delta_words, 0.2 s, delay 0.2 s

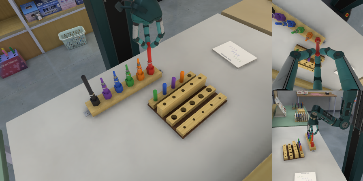R 0 375 522, 0 100 -1, 81 0 59, 13, tips 0 -15 152, 13 8 153, -13 7 153. Camera 546, -9 77 64, 99 11 0

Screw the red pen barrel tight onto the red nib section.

R left 1 up 1 ccw 3 open 9t500495499i504503499m495503499
